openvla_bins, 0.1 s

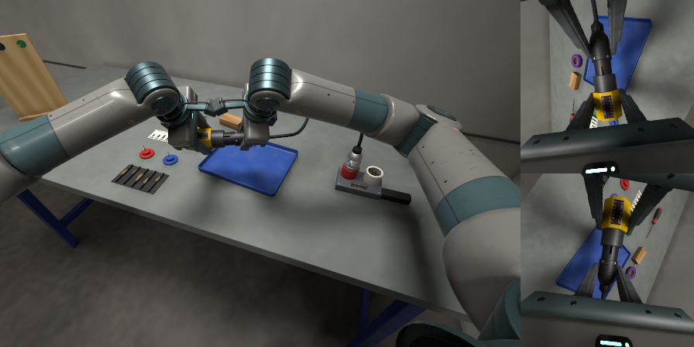R -43 -95 679, -23 22 95, -5 -98 22, 40. L -146 -91 681, 15 21 97, 5 98 -22, 54. Camera 1385, 0 -71 -70

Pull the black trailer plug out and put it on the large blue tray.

136 127 130 126 129 129 60 122 128 128 128 128 128 89
